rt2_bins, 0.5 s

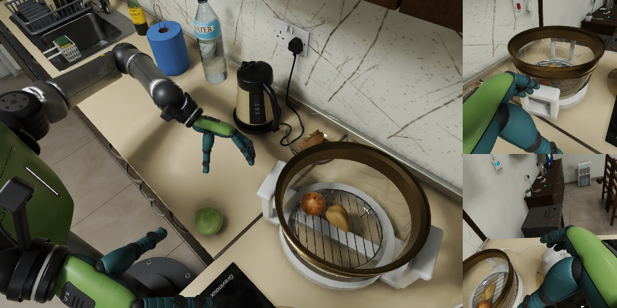R 479 -213 423, 67 41 -62, 53 -85 0, 96, tips 15 -12 123, 21 106 124, 4 106 125, -13 107 122, -28 104 102. L 540 100 198, 9 -57 -82, -99 0 -11, 96, tips 15 12 123, 21 -105 124, 4 -105 126, -13 -106 122, -28 -104 102. Camera 579 -335 815, -4 60 -80, 99 -8 -11

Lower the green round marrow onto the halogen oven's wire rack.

0 128 128 128 128 128 128 0 128 128 128 128 128 128 128 128 128 128 128 128 128 128 128 68 137 71 106 119 115 0 128 128 128 128 128 128 128 128 128 128 128 128 128 128 128
